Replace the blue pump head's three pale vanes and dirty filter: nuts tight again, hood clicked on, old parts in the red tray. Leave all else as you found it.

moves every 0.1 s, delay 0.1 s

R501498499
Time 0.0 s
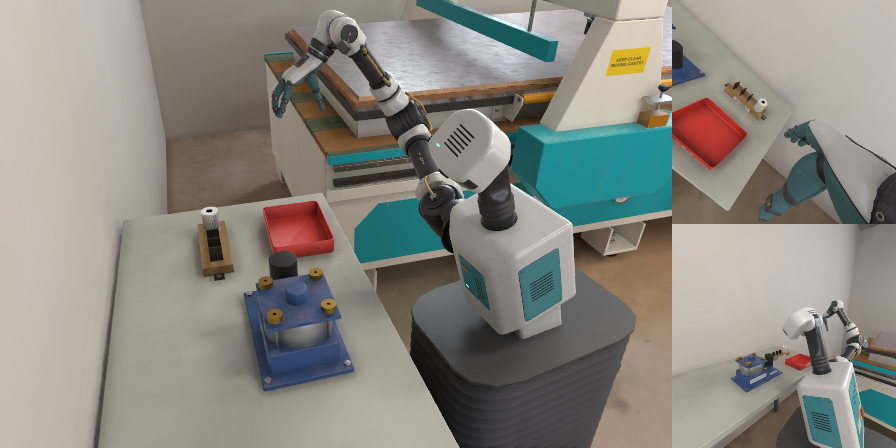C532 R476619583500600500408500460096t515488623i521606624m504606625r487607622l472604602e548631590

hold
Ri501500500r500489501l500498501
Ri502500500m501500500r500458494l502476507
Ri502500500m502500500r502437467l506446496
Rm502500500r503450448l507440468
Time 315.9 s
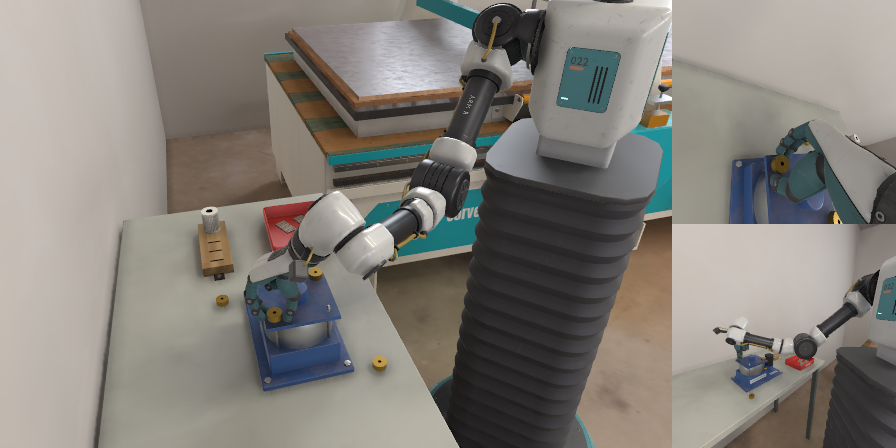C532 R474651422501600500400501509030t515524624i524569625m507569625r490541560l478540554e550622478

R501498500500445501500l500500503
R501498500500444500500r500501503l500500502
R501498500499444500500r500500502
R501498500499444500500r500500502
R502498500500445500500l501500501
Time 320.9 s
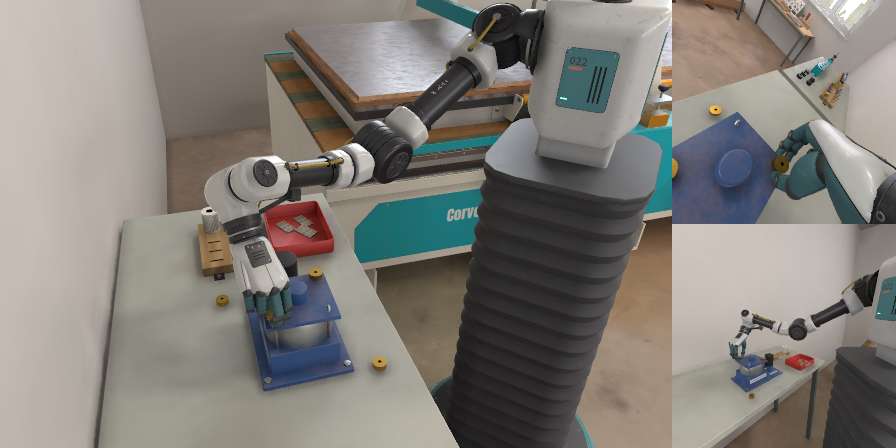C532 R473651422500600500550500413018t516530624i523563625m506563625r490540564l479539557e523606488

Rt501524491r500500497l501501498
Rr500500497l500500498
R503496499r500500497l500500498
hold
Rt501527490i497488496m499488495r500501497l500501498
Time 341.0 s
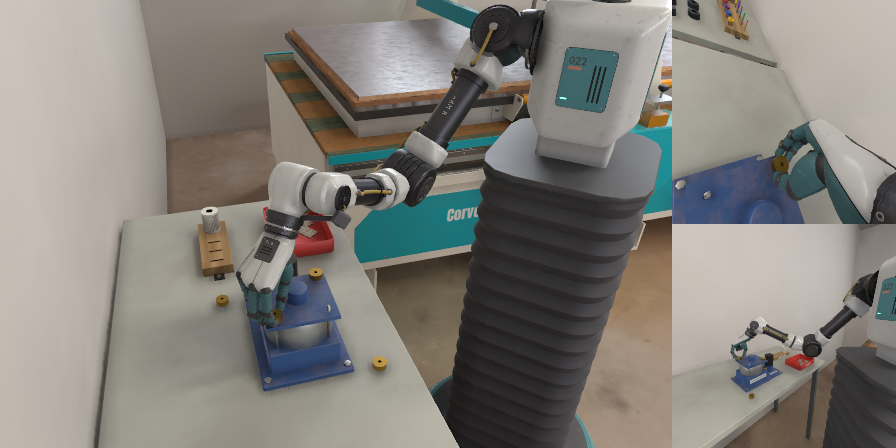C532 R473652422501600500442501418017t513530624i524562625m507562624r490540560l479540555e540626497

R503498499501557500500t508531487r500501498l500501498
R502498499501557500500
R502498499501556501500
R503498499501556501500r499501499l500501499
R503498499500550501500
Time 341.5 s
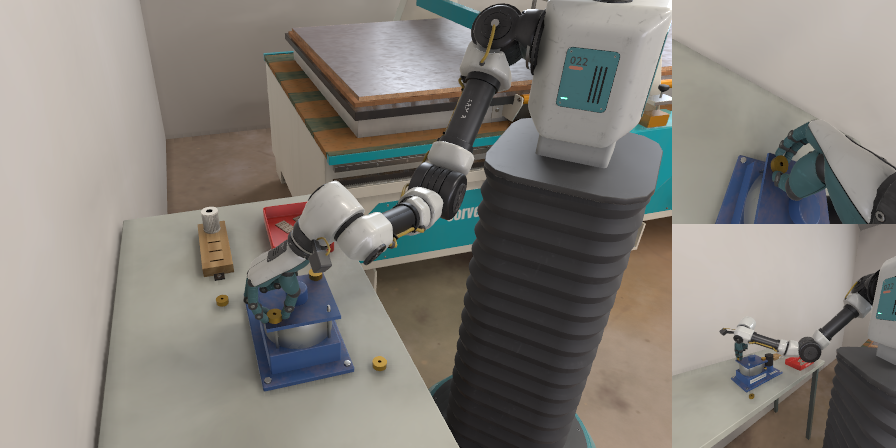C532 R473652423501600500400501509017t514530624i523563625m507561624r490541557l479541552e550622479

R502498499500543500500
R502498499500537500500t505524491i498487495m499488495r500501499
R502498499501522500500t502508498i499495499m500496499r501500500
R502498499501504500500t500499500i500501500m500501500
R502498499500484500500t500497500i500503500m500503500r500499501
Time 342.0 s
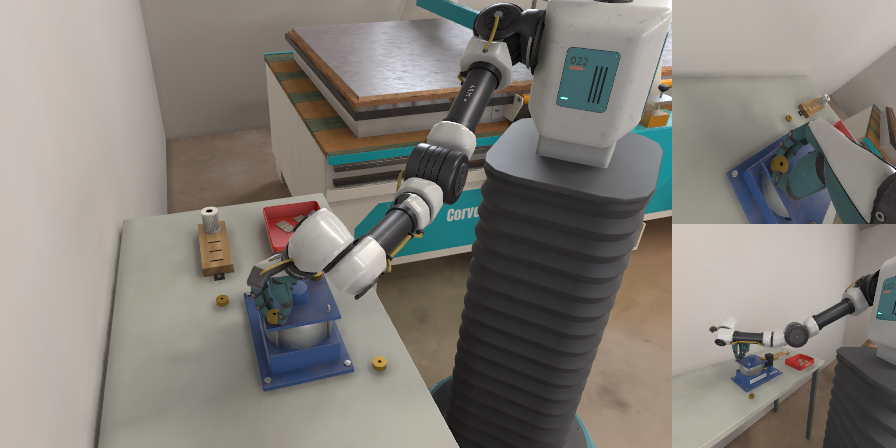C532 R473652422500600500431500572018t514530624i523563625m507562625r490542556l478542551e545605464

R502498499499468500500t500495500i500505500m500504500
R502498500500459500500m500503500
R502498500500451500500
R502498500500447500500i500499500m500501499
R501498501500444500500
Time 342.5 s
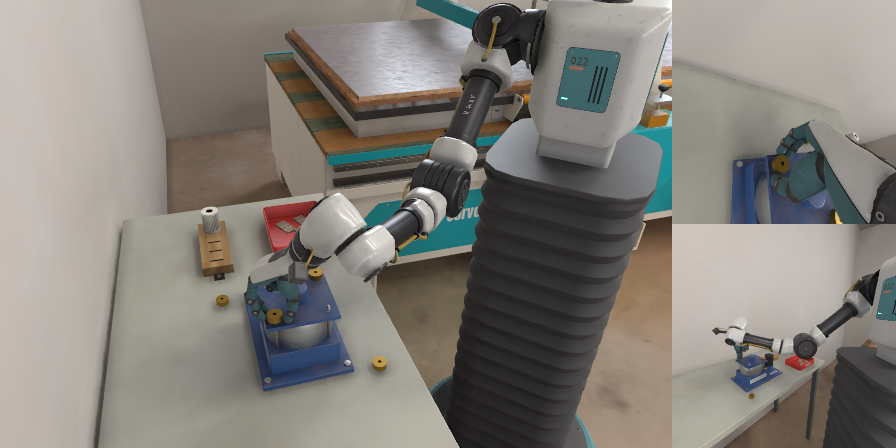C532 R474652422501600500402501522029t514524624i523569625m506567625r490541557l478542551e550620476

R501498501500444500500
R501498501499444501500l500500501
R501498501499444500500t501500500i500501500m500500501r500500503l500500503
R501498500500445500500m500501501r500499504l500499503
R501498500500445500500t501501500r500500507l501498505
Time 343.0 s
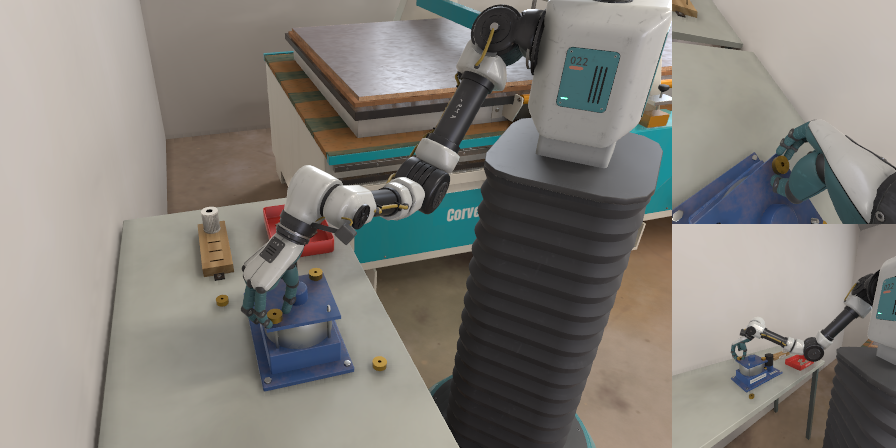C532 R474652422500600500432500427029t514524624i523568625m507568625r490541558l478541553e542627495

R502498500500447499500r500500505
R501498501500450499500t500504500i500495500m500495500r500500504l501499504
R501497500499454499500
R501497500500458499500t500504500i500495500m500495500
R502497501500466500500t500501500i500499500m500499500l500500501
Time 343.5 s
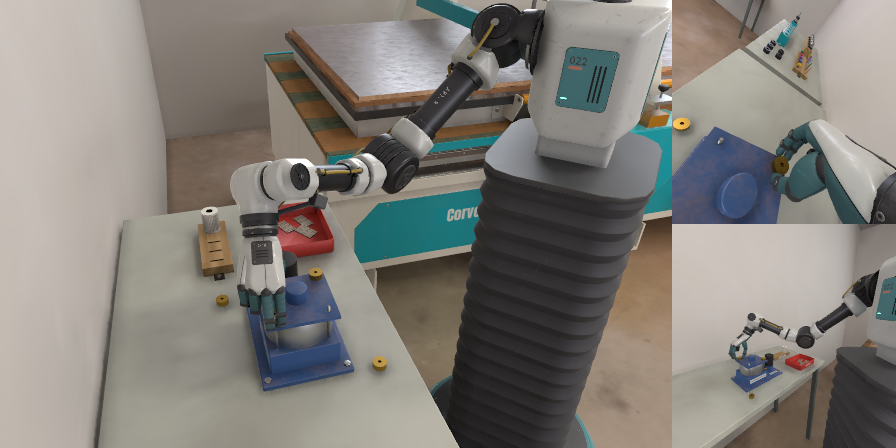C532 R474652422500600500520500402023t515526624i523565625m507565625r490540565l479539559e527614495

R502497501500481500500t501511497i499495498m500495498r500501499l500500499
Rt502524492i499489496m499490495r500500497l500500497
Rt503532487i498485494m499486493
R502497500i498486495r500500497l501500497
R502497500500507500500t502531488i498485495m499485494r500500497
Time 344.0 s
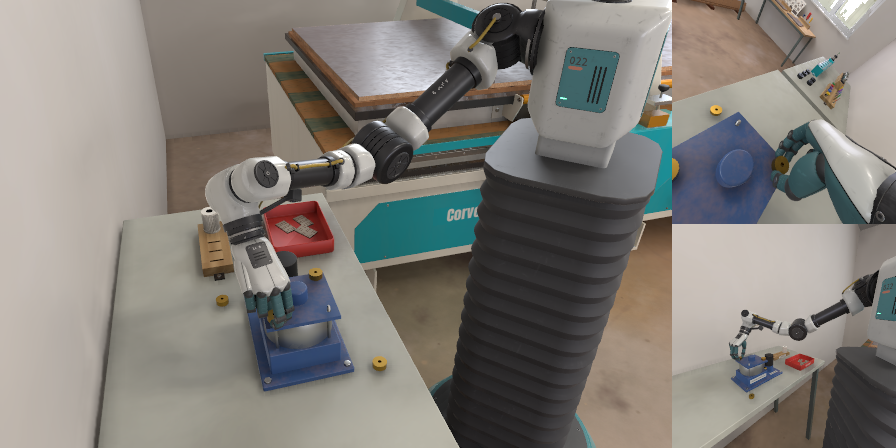C532 R473652422500600500550500414017t516530624i524561624m506562624r490540563l479539557e523606488

R502497500500522500500r500500497l501501498
R502497500500534500500r500500497l500500498
R502498500499542500500t502531487m500485493r500500497l500500498
R501498500500546500500
R502498500500550500500t503531487i497487495r499501498l500501498
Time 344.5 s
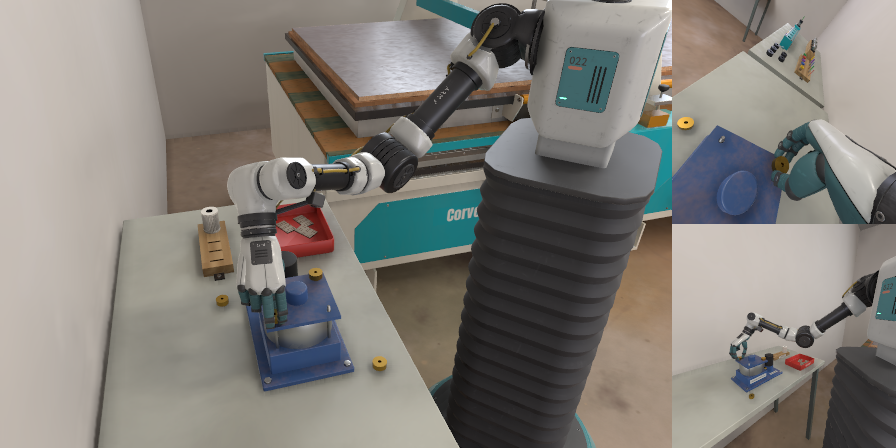C532 R474652422500600500507500400017t515530624i525560625m505562625r491540559l479540553e528617498

R502498500500554500500
R502498500500555500500
R502498500501556500500r500501499l500501499
R502498500501557500500
R502498500501556500500
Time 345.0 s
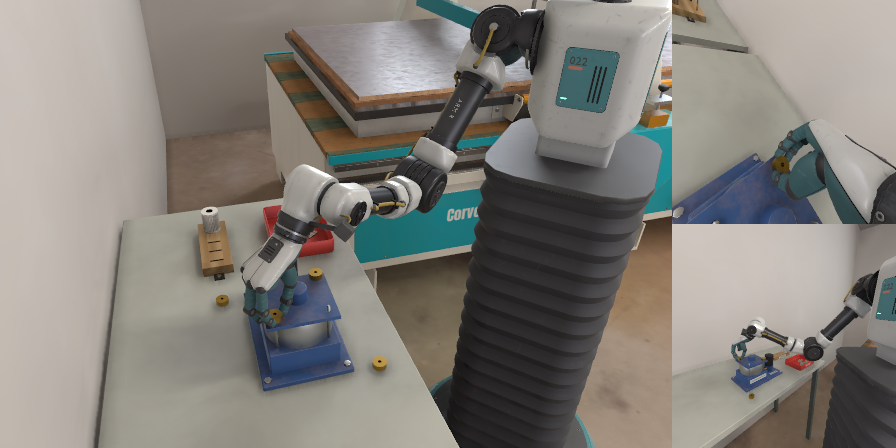C532 R474652422501600499421500439017t515530624i524560625m506563625r490541557l479541551e545627493

R502498501501556500500t504530487r500502499
R502498501501556500500
R502498500502554500500
R503498500502547500500
R503498500501541499500
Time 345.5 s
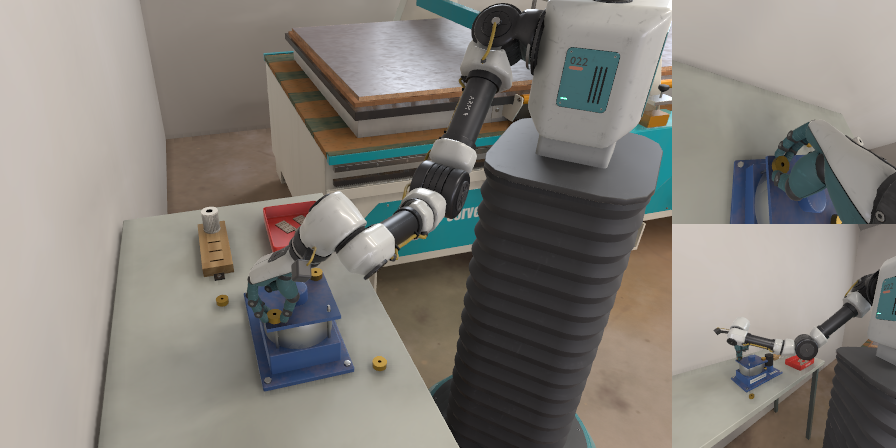C532 R473652422500600499407500536017t515530624i524561625m506563625r490543556l478541551e550618473

R503497501500532499500t502517494i498492497m500490496
Rt500501500i500499500m500499500
R503497501501496499500t500498500i500502500m500502500
R503498500501477499500t500496500i500503500m500503500
R503498501500465499500t500496500i500505500m500504500r500499502l500499501
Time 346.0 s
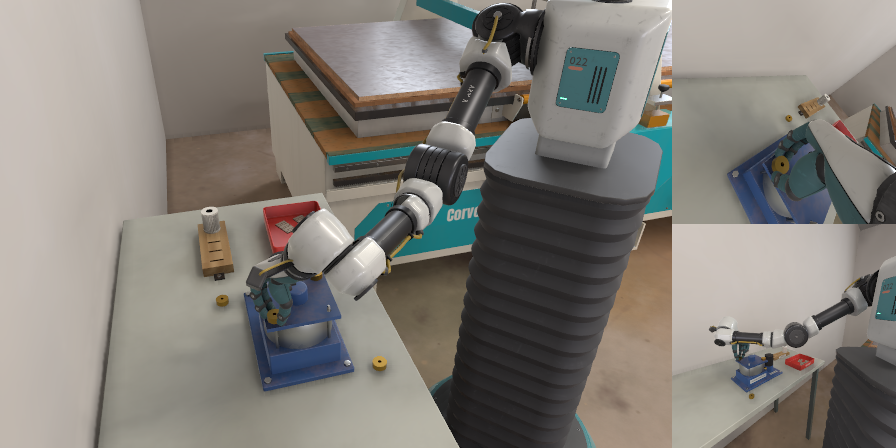C532 R473652422500600500428500569020t515528624i524563625m506565626r490543556l478541551e546607465

R502498501500456500500i499505500m500504500r500498504l500499503
R501499501500449500500i499504500r500499503l500499503
R501499501500445500500i500501500m500501500r500499506l501499506
R501498501500445500500m500499500l500500504
R501498500500444500500r500500504l500500503
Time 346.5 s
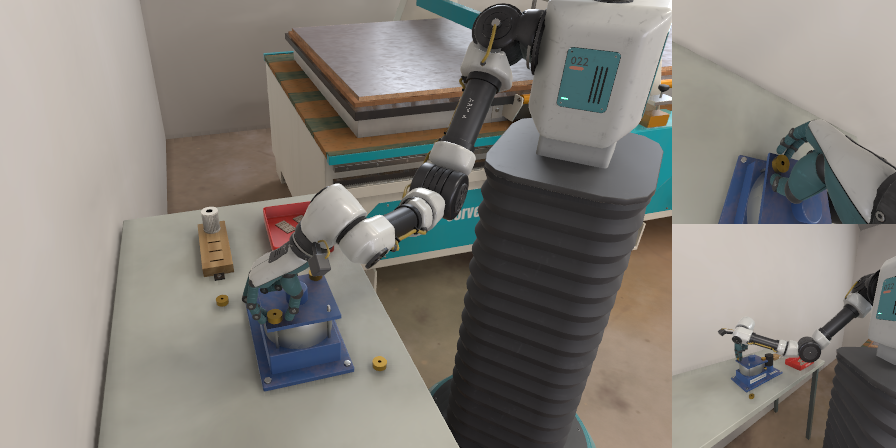C532 R474652422501600500400501493030t515525624i524569625m506570626r490541560l478540555e550624482

R501498500499444500500r500500502l500500502
R501498500499444500500r500500502l501499502
R501498500499444500500
R501497500499446499500
R501497500500448499500
